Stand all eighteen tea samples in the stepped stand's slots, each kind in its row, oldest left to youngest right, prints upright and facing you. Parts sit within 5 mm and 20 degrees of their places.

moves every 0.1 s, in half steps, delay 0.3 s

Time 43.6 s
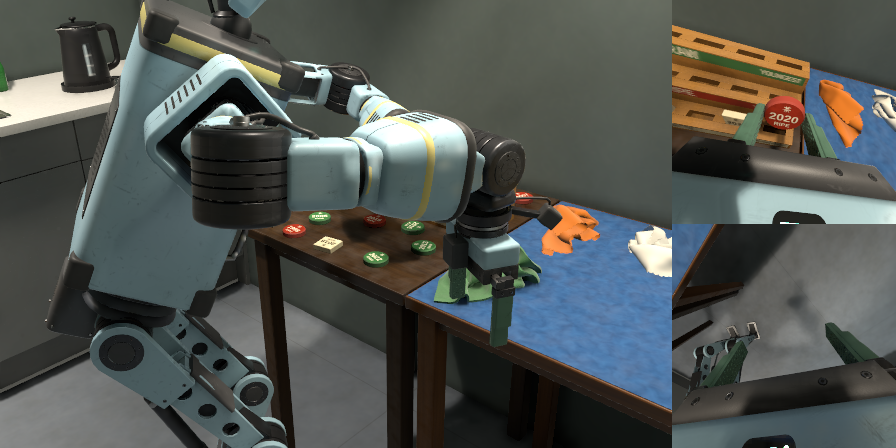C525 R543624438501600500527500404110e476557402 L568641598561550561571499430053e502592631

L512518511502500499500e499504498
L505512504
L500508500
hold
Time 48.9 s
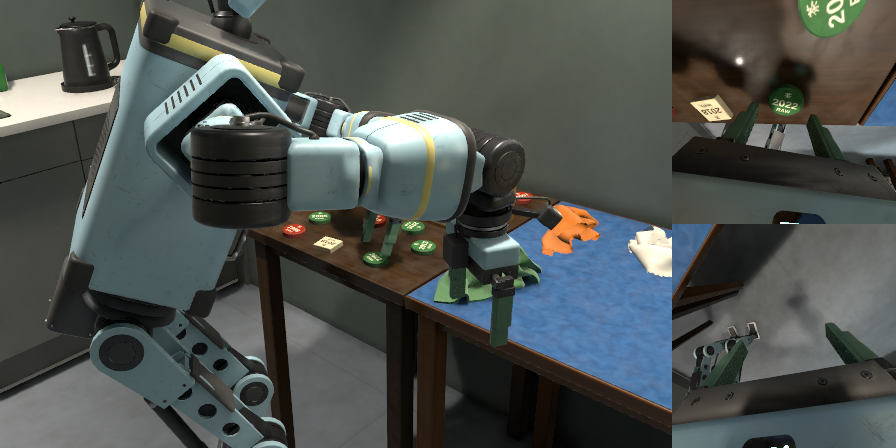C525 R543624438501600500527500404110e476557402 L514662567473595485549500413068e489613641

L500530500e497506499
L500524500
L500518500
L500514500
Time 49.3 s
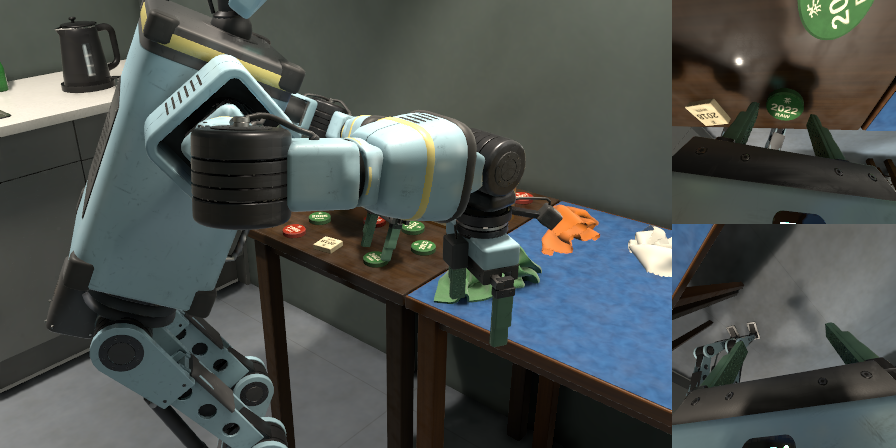C525 R543624438501600500527500404110e476557402 L514666567473595485549500413068e488614641

hold
L500502500
L500502500500500500474
hold
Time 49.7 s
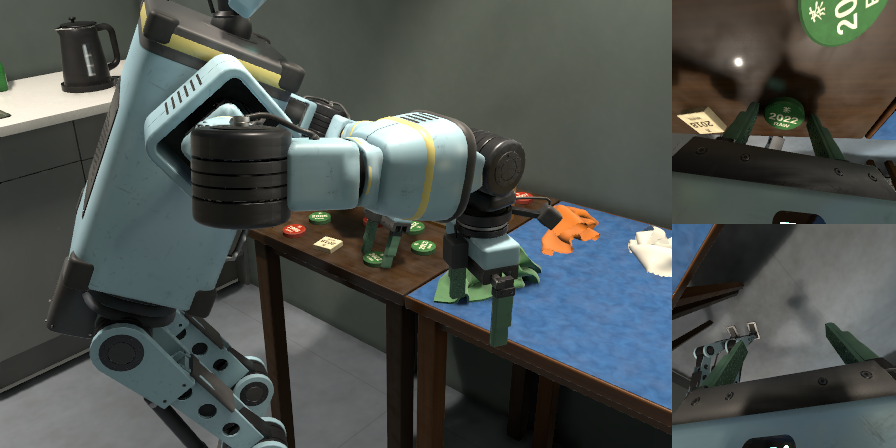C525 R543624438501600500527500404110e476557402 L514670567473595485549500413068e488615641

hold
hold
hold
hold
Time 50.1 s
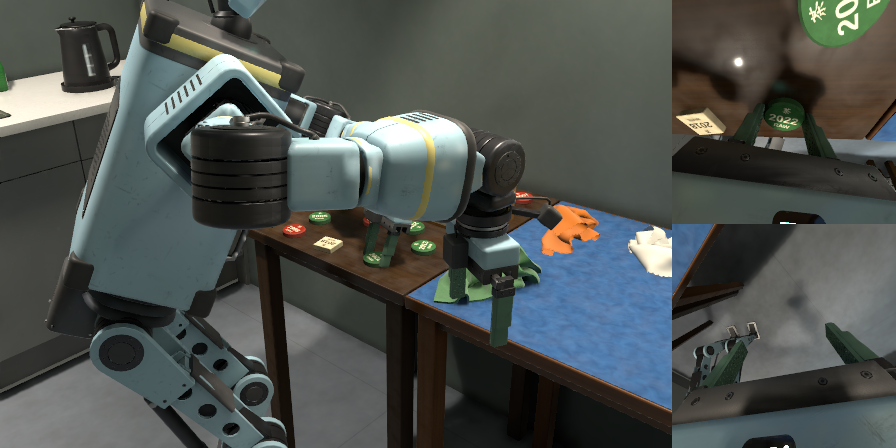C525 R543624438501600500527500404110e476557402 L514670567473595485549500413053e488615641

L500484500
L504466502
L519450514504498495500
L539442527507498489500
L563440543517496478500
L580444556525494468500
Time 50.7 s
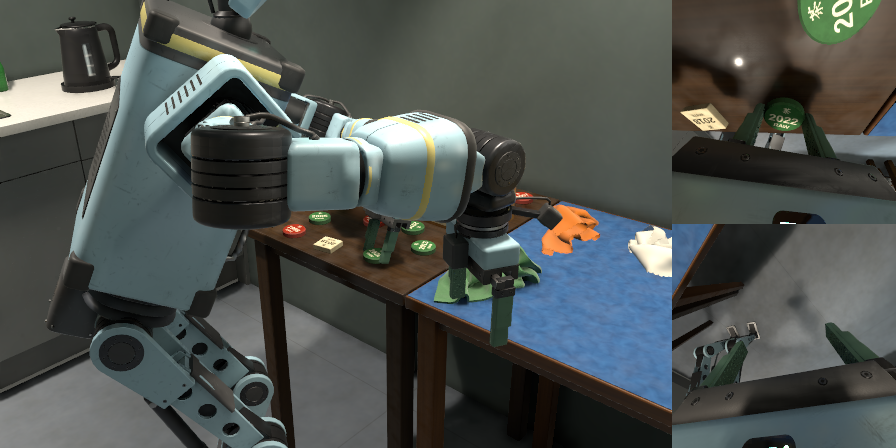C525 R543624438501600500527500404110e476557402 L514667567473595485549500413053e488614641

L585450560530494462500
L581458557534492457500
L576462553535492454500
L574464553535492454500
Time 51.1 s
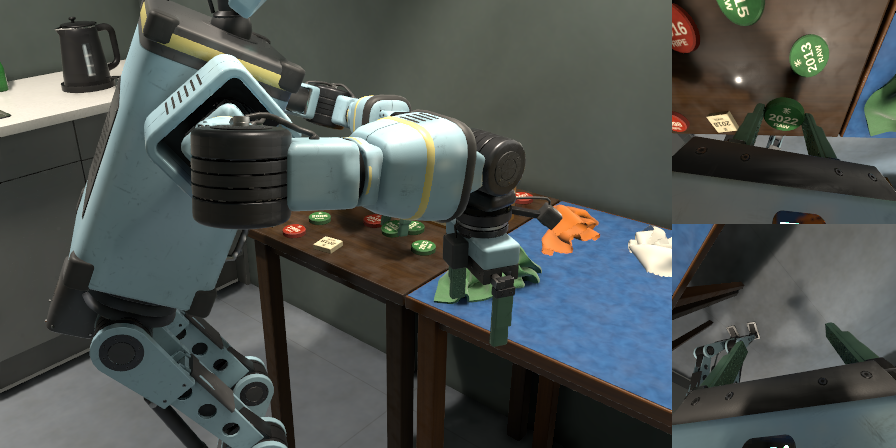C525 R543624438501600500527500404110e476557402 L527654575488599495551502414053e492604644

L572464554537492453500e514460496
L571464552537492453500e515462493
L573464551537492453500
L573464551537492453500
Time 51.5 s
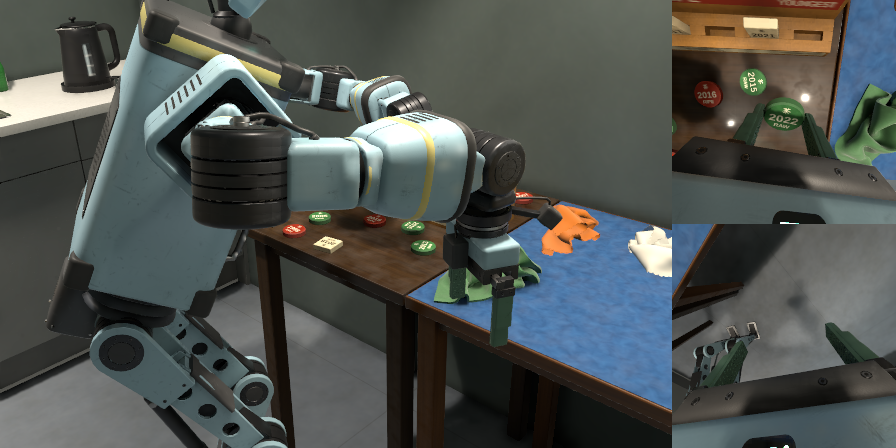C525 R543624438501600500527500404110e476557402 L544646587520596520558505418053e495595644

L574462553535492454500
L574464557533492455500
L581464560534492457500
L584468561532494461500
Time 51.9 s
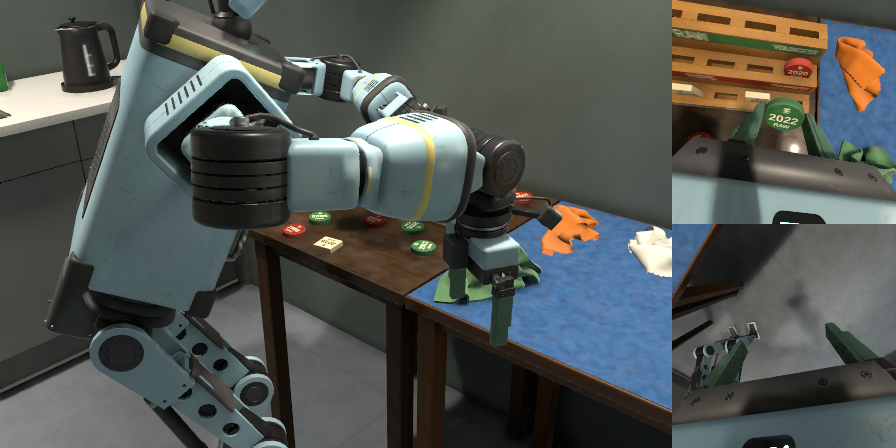C525 R543624438501600500527500404110e476557402 L560638598549574546564505424053e498588642

L576478556523496469500
L563492547513498480500
L543508534508498490500
L525518520
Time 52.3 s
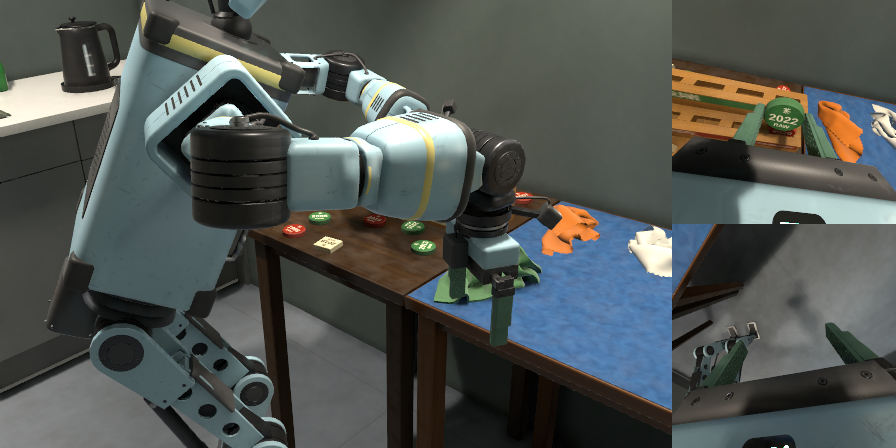C525 R543624438501600500527500404110e476557402 L577631611565543563570501428053e500586639

L513518509502500499500
L505512504
L501506502
hold
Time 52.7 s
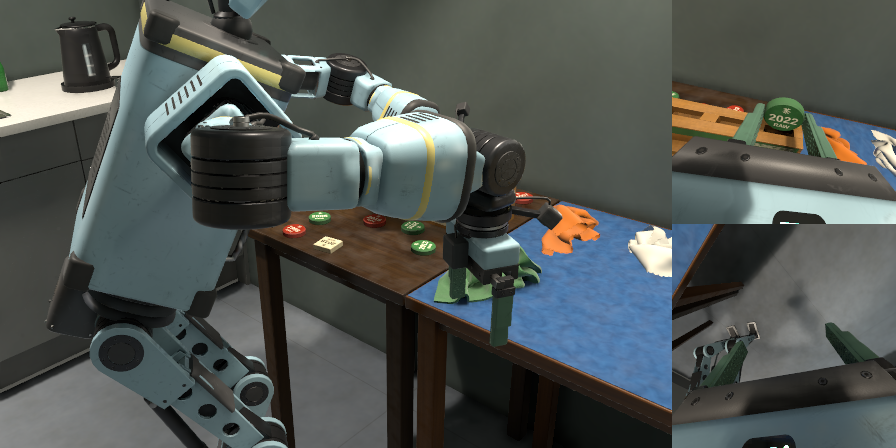C525 R543624438501600500527500404110e476557402 L587631618567532567571499429053e501588636

hold
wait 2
L501508502
L501514502499500498500e503500493
L502514499e501502494
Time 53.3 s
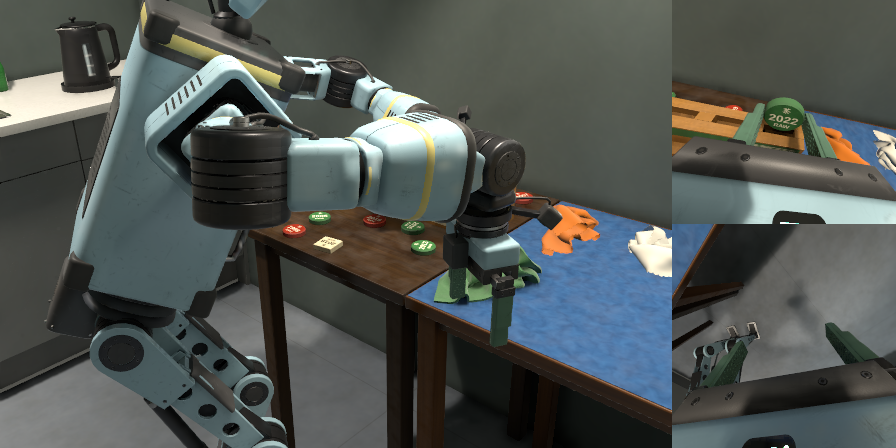C525 R543624438501600500527500404110e476557402 L588632619567531567571499429053e501589636

L502510499
L500514500
L500514500
L500516500
